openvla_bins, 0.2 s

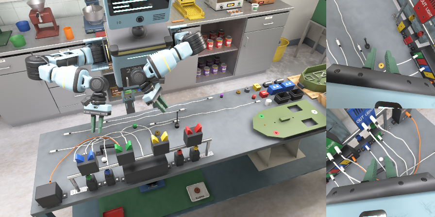R -301 99 1017, -9 99 11, -98 -11 16, 21. L 7 -2 1123, 59 72 37, -36 64 -67, 24. Base. Camera 952, -3 -72 -69

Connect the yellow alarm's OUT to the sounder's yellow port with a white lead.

98 129 137 130 147 149 55 133 125 139 128 116 117 56 128 128 128
